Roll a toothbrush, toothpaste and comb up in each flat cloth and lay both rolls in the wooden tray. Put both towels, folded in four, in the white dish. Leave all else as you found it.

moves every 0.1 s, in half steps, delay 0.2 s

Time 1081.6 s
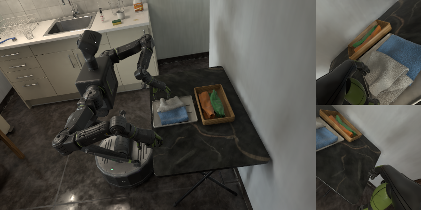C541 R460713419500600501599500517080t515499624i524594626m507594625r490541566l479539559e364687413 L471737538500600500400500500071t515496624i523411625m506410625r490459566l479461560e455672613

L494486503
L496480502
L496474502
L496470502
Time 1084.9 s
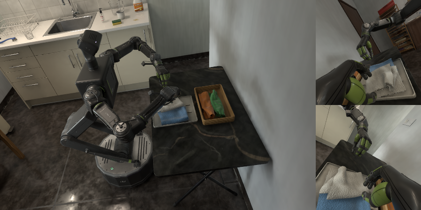C541 R490726518500597523520478595012t515533624i524560625m506560625r490540566l478539559e434697434 L476728558507583445466554577040t515481624i523426625m506425625r490459566l479461560e423703665

R506522549503478494500 L500512503476524485500
R504522545503480494500 L500512503476524485500
R501526540503488497500 L501512501477522487500e498566468
R500528535501496499500 L501512501480520486500e499564463
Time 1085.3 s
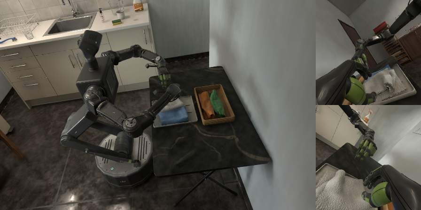C541 R493731530500597525504475597012t515533624i524560625m506560625r490540566l478539559e442702443 L476731558504571430486570570040t515481624i523426625m506425625r490459566l479461560e421719662

R498530531 L500514497488514492500e501546470
R498532528 L497516492e501528482
R498532526 L498516487500500500500e501516487
R498532520 L498516484e502512489
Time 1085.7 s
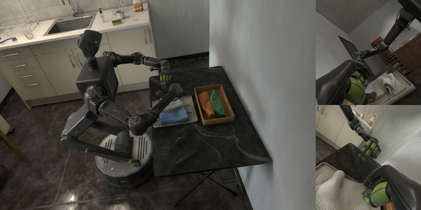C541 R493738538500597526500474597012t515533624i524560625m506560625r490540566l478539559e444705448 L477733558500562421500579562040t515481624i523426625m506425625r490459566l479461560e421729656

R499518513 L498518482500500500500e505510489
R499506504 L498520479
L497510486
L498502496
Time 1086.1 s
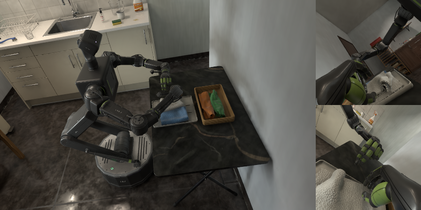C541 R493744542500597526500474597012t515533624i524560625m506560625r490540566l478539559e445707450 L477738555500562421500579562040t515481624i523426625m506425625r490459566l479461560e422732653

hold
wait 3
R497498497 L497496497
R498498496
hold
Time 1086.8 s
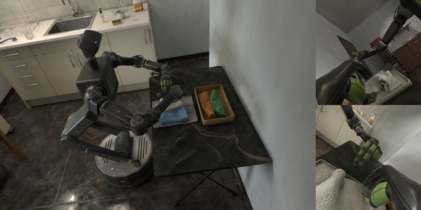C541 R493744541500597526500474597012t515533624i524560625m506560625r490540566l478539559e445707450 L477739553500562421500579562040t515481624i523426625m506425625r490459566l479461560e422732653

hold
hold
R499506499
R499514499
R497516500
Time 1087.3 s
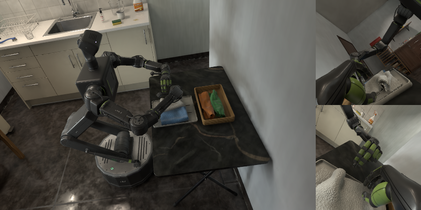C541 R493745541500597526500474597012t515533624i524560625m506560625r490540566l478539559e445708450 L477739553500562421500579562040t515481624i523426625m506425625r490459566l479461560e422732653

R497514500
R499512499
R499510499
R497508500
